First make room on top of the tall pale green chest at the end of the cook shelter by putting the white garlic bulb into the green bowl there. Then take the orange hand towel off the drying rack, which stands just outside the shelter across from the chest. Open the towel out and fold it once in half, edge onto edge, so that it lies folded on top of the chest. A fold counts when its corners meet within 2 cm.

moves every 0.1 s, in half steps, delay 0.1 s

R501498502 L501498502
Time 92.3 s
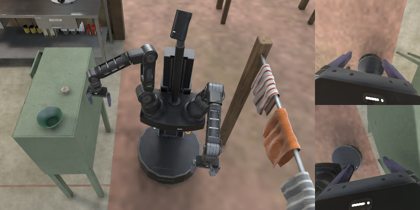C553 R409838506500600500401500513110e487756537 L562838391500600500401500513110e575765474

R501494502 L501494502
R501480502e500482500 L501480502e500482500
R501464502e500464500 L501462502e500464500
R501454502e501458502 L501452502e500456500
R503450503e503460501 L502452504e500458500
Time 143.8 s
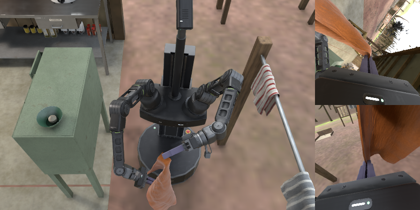C553 R505876386586547481478501403003e448786462 L504757376409518462501411454003e596749481

E356490
E374491
E400493
E432495
hold
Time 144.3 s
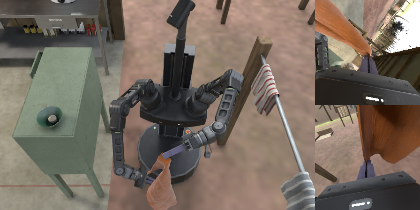C553 R505876386586547481478501403003e448786462 L504757376409518462501411454003e596749481

hold
hold
hold
hold
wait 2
R494494505499502502500 L499496504503500502500
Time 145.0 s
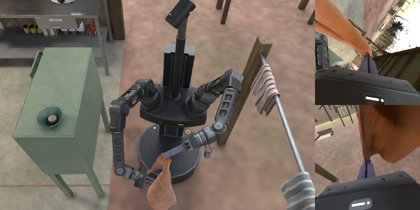C553 R505876386586547481478501403003e448786462 L504757376409518462501411454003e596749481

R483488510498504503500 L499496504506500505500
R472482514496508505500 L498496506511498506500
R461478519495512506500 L495496506514498508500
R448468526496514509500 L494494508520498510500
R437462531494518511500 L494492508524498511500
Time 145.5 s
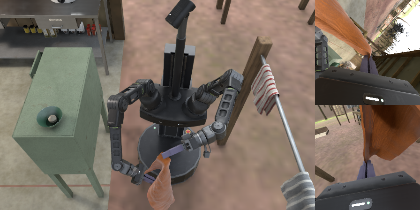C553 R499873389583549474472497404003e445780467 L503757377409517463505415448003e596749481

R428458534493520512500 L493492510528498513500
R421454536493522512500 L491492508532496514500
R417452538492524514500 L491492508534496515500
R417452538492524514500 L491492508532496514500
R417452538492522514500 L493492510531496515500
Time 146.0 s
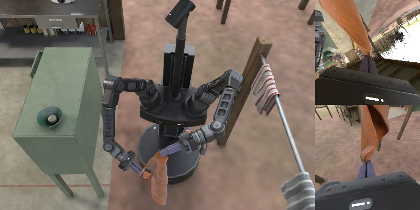C553 R478861398569556455454487412003e441762488 L501755378408516465516435426003e595749481

R417452538494522515500 L494492508532496517500
R416452540494524515500 L491490508534498515500
R416452540492524514500 L491490508532498514500
R420450540493524512500 L490492510532496514500
R422448544493522512500 L490492513531496515500
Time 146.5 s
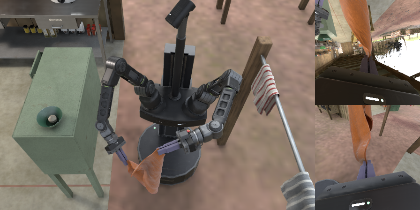C553 R454848409548561437438473426003e444750511 L498753380406514467526464410003e595749481

R429446549495522514500 L488492516529498514500
R436446557495522514500 L484492518527498510500
R445444561495522514500 L481492523524498511500
R448442566498522513500 L478492526523498509500
R455440571499520512500 L476494529521498508500
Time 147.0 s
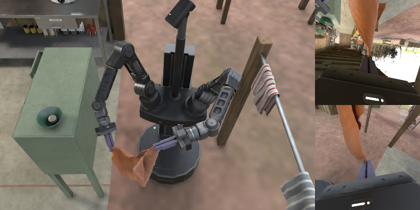C553 R435833423525562425428461443003e455745535 L493752384406511469531493405003e594748482

R460438575499520512500 L473494533521500508500
R463438577499520512500 L473494533521500508500
R464438578502520511500 L473494533520500507500
R464438578502520511500 L472494534518500509500
R464438578499520512500 L472494534518498509500
